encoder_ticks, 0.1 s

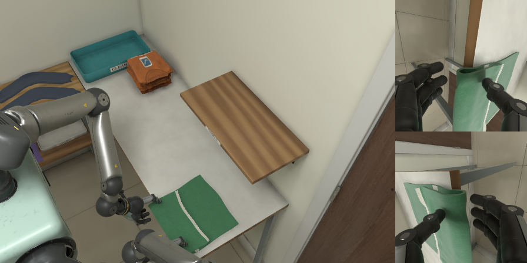R joints 66 21 -126 112 -45 -77 -11, 416 -95 767, 65 -1 -76, -76 1 -65, 40, tips 0 -34 145, 23 23 146, 0 23 146, -23 26 147. L joints 69 23 -133 114 -29 -77 -23, 415 106 763, 65 0 -76, 76 -1 65, 55, tips 0 43 145, 23 -36 147, 0 -30 147, -23 -38 147. Torso joints 795. Base. Camera 179 -581 2130, 34 52 -78, 84 -54 1
2799,2292,610,3325,1534,1170,1924,40,0,-34,145,23,23,146,0,23,146,-23,26,147,2833,2307,532,3342,1721,1175,1789,55,0,43,145,23,-36,147,0,-30,147,-23,-38,147,795,0,0,2048

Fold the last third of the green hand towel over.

2799,2295,616,3327,1530,1172,1922,32,0,-30,145,23,19,146,0,19,146,-23,21,147,2835,2312,538,3344,1717,1177,1787,46,0,38,145,23,-31,147,0,-25,147,-23,-33,147,795,0,0,2048
